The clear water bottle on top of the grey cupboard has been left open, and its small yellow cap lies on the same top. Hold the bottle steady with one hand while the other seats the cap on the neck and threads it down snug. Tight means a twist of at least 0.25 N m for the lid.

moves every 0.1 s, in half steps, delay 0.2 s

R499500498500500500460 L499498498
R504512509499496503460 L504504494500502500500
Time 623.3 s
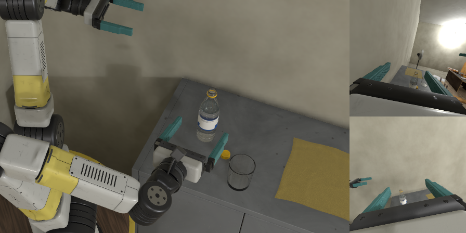C548 R529765476545512588589494455110e415730426 L485783598597507476476503403110e414727543

R510530526496492510460 L512514487501504502500
R517546543491486516500 L521522483501504504500
R522558554488484518460 L524526480501506504500
R526566561484482519500 L527530476501508504500
R528570564480480521500 L529536476501508504500
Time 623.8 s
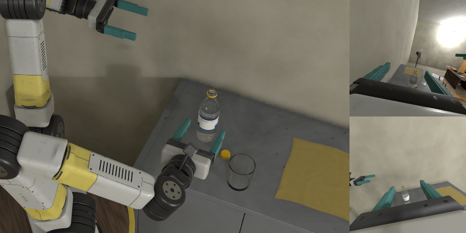C548 R532773483536520591593500463068e423727425 L489787596596509473473503404110e414727544

R528572564478480520500 L533540474501508504500
R527570562475482519500 L533542474502510506500
R526568559472484516500 L535544473502510506500
R526568554471484514500 L535546473502508506500
R525566552470482510500 L532546472502508506500
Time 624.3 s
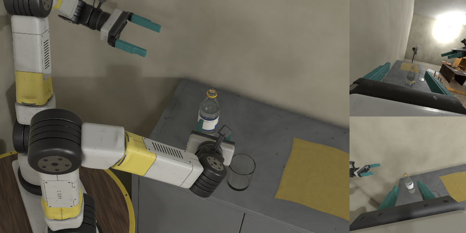C548 R540793502513544589597512479060e451724427 L499798589593513465465503407110e417729549

R526564550469482508500 L533546474502510506500
R524562549470484506500 L533548474500510506500
R523562547468484502500 L533548474502510506500
R523560542467484498500 L531546475501510504500
R523560542467484498500 L531546475502510506500
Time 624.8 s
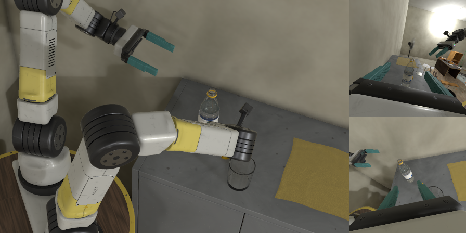C548 R548812517495569572598516492060e476726433 L509811582589518457456502410110e422733557

R522560539468484496500 L533546474502510506500
R522560534467484494500 L531544475502508506500
R520558533468484491500 L529538476502508506500
R519558531470484488500 L527534476501508504500
R519560527471484486500 L525528477501506504500
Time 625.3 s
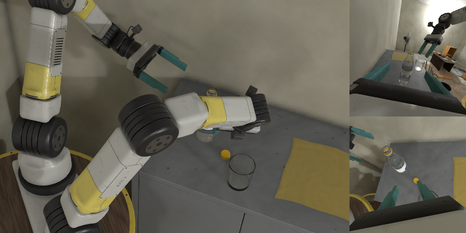C548 R554829528488588546599512504060e495733448 L518824576583523450448501414110e428738566

R516560524471484486500 L524522480501504504500
R510556515473486487500 L520516481501504502500
R506548509480488487500 L517510484
R503532503487490488500 L513506488
R502514499493496494500 L505502491
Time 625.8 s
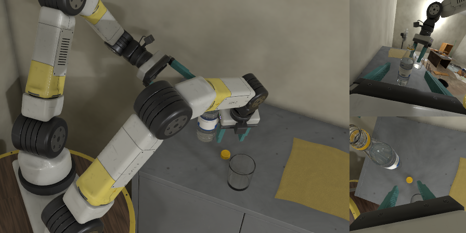C548 R559846535494598519599503516060e503742467 L525831571580526446444500417110e434742570

R499504498
R499500496500500500500
L499498498
hold
hold
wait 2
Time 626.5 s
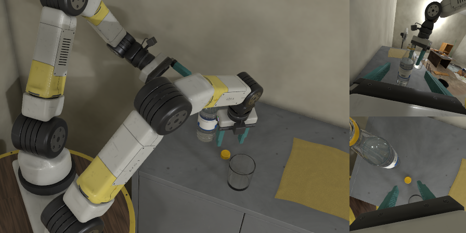C548 R559849536497599514598500520060e503743472 L526832570580526446444500417110e435743571

R498496494 L498496494
hold
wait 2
R498516501500500500490 L516506487503500503478
R497532503 L535516473506500509500
R498542505 L547520466506500510500
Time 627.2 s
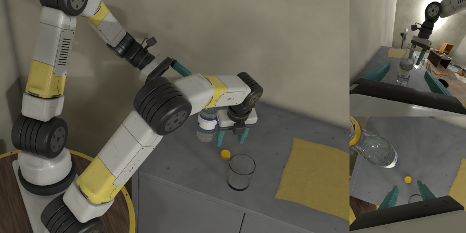C548 R559849535497599514598500520060e503743471 L526832569580526446444500417110e435742571

R498546505 L550522463508500510500
R498544505 L550522463509498512500
R497540503 L546520464509498512500
R497534503 L539516469506500509500
R499528503 L533512474505500507500
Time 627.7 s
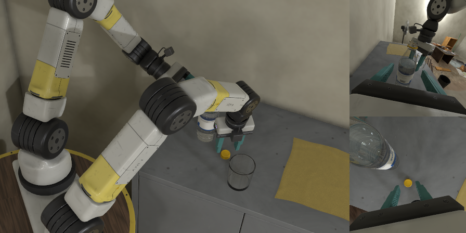C548 R559860537497599514598500520050e506747475 L539838561577536448444500417088e442742568

R498522501 L526510479
R497514499 L517506484
R497508499 L509502490
hold
hold
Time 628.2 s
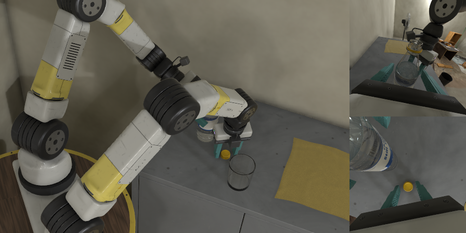C548 R559868538497599514598500520050e508750478 L548842555575542449444500417088e447743567

R499498498
R499498498500500500472 L497498499500500500462
L500498500
hold
hold
hold
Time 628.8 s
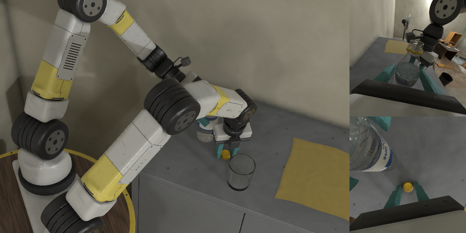C548 R559868538497599514598500520031e508750478 L548842555575542449444500417068e448743567

hold
hold
L497500499
hold
hold
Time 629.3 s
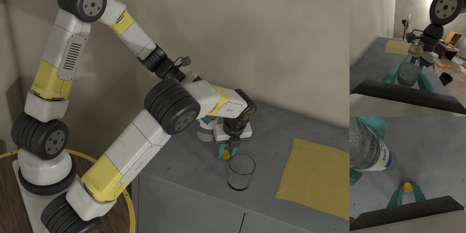C548 R559868538497599514598500520030e508750478 L549841555575542449444500417056e448743567

R499478498
R497458499
R497442499500502500500
R496430500500506500500
R493420503500508500500e478478483
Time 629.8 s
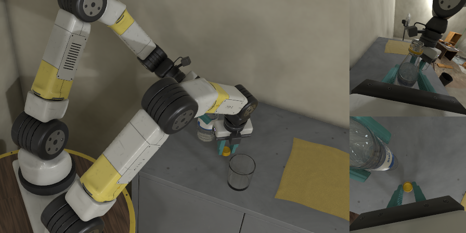C548 R558862538497599514598500519030e507748477 L548841555575542449444500417055e448743567

R491412504500510500500
R489408504500512500500
R483408507500514500500
R480408510500514500500
R477410513500512500500
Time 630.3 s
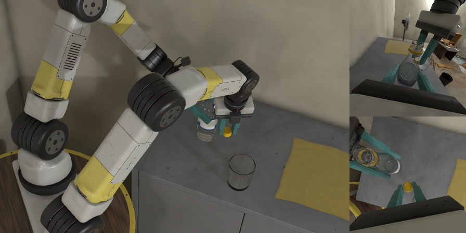C548 R556839540499599514600500510030e499741472 L548841555575542449444500417055e448743567

R474414515498510501500
R470422516498510501500
R469438519500510500500
R469454519500508500500
R468472517500506500500
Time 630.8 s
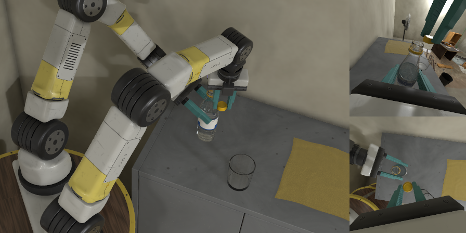C548 R549816544500599514600500498030e490736470 L549841555575542449444500417055e448743567

R472488516
R481496507
hold
R499500498
hold
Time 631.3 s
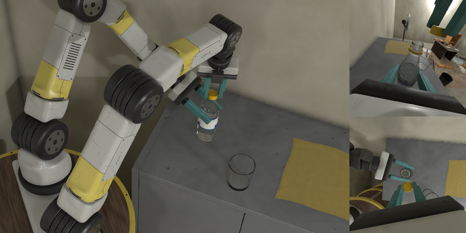C548 R543811549501599514600500495030e486734471 L549841555575542449444500417055e448744567

hold
hold
hold
hold
hold
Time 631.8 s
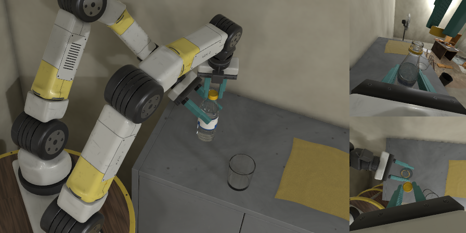C548 R543811549501599514600500495030e486734471 L548841555575542449444500417055e448743567

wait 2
R499498513
R499500530
R500504537
R499506535
R499510524
R499516513502500499500
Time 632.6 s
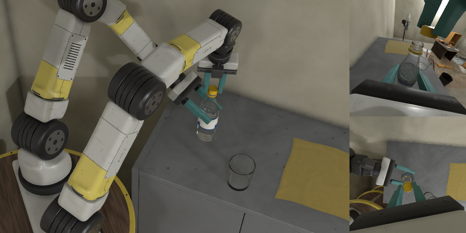C548 R543812556501599513600500495030e488737476 L549841555575542449444500417055e448743567

R500516504
R499512498
R499510496
R499510496
hold
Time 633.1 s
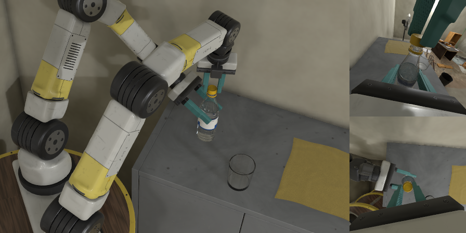C548 R543816559501599514600500495030e489738479 L548841555575542449444500417055e448743567

hold
hold
R499500498500500500513
hold
hold
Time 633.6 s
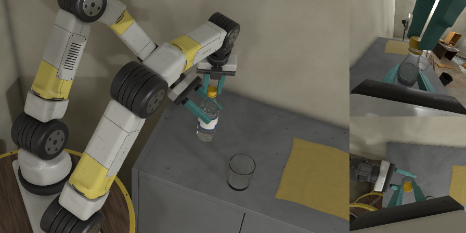C548 R543817559501599514600500495030e489738479 L548841555575542449444500417055e448743567

hold
R499498496496492500500
R499498496489480500500
R497498499485472500500
R499498498482470499500
